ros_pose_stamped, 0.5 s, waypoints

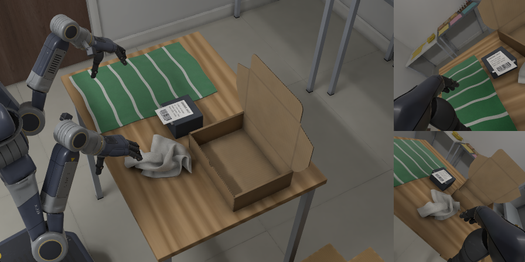R 350 -246 190, 0 0 -100, 100 0 0, 96, tips 15 -12 123, 21 106 124, 4 106 125, -13 107 122, -28 104 102. L 522 90 225, 0 0 -100, -100 0 0, 96, tips 15 12 123, 21 -106 124, 4 -106 125, -13 -107 122, -28 -104 102. Base. Camera -18 -1138 1380, 40 53 -75, 81 -59 0
right_pose: {position: {x: 0.3498, y: -0.2457, z: 0.1905}, orientation: {x: -0.707, y: -0.707, z: 0.000, w: 0.001}}
right_gripper: {position: 0.0960}
right_thumb: {thumb_x: 0.0149, thumb_y: -0.0120, thumb_z: 0.1231}
right_index: {index_x: 0.0211, index_y: 0.1056, index_z: 0.1242}
right_middle: {middle_x: 0.0039, middle_y: 0.1063, middle_z: 0.1253}
right_ring: {ring_x: -0.0126, ring_y: 0.1067, ring_z: 0.1216}
right_little: {little_x: -0.0282, little_y: 0.1043, little_z: 0.1022}
left_pose: {position: {x: 0.5221, y: 0.0898, z: 0.2253}, orientation: {x: 0.707, y: -0.707, z: -0.001, w: 0.000}}
left_gripper: {position: 0.0960}
left_thumb: {thumb_x: 0.0151, thumb_y: 0.0120, thumb_z: 0.1231}
left_index: {index_x: 0.0211, index_y: -0.1057, index_z: 0.1242}
left_middle: {middle_x: 0.0040, middle_y: -0.1062, middle_z: 0.1253}
left_ring: {ring_x: -0.0125, ring_y: -0.1069, ring_z: 0.1215}
left_little: {little_x: -0.0281, little_y: -0.1044, little_z: 0.1022}
base: {forward: 0.0000, left: 0.0000, turn_left: 0.000}

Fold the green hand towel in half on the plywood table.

right_pose: {position: {x: 0.3499, y: -0.2449, z: 0.1907}, orientation: {x: -0.707, y: -0.707, z: 0.000, w: 0.001}}
left_pose: {position: {x: 0.5221, y: 0.0905, z: 0.2253}, orientation: {x: 0.707, y: -0.707, z: -0.001, w: 0.000}}
base: {forward: 0.0594, left: 0.1139, turn_left: -0.099}
